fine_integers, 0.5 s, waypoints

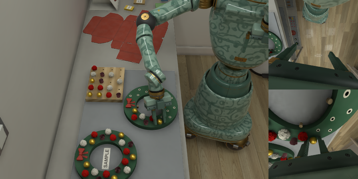R 617 -317 51, 36 24 -90, -54 84 0, 31. L 348 28 312, 0 0 -100, 0 100 0, 110. Base. Camera 1393 -209 1105, -65 -19 -74, -28 96 0
61687,-31666,5061,-7667,26024,1784,3076,34777,2838,31152,9,-31412,-7,11000,0,0,0

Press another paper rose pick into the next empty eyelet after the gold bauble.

60274,-35057,9251,-5789,26455,1357,3676,34793,2833,31137,8,-31416,-6,11000,10,8,2
